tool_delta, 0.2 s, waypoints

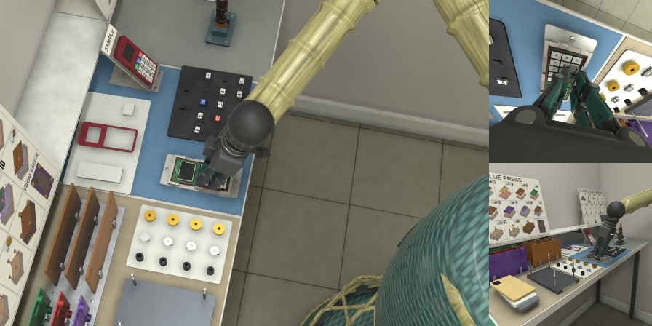R -1 1401 604, -32 94 -7, -16 -13 -98, 13. Base. Camera 2245, 5 91 41, 100 -5 0

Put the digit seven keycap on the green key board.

R501499500500500500494 B500500500
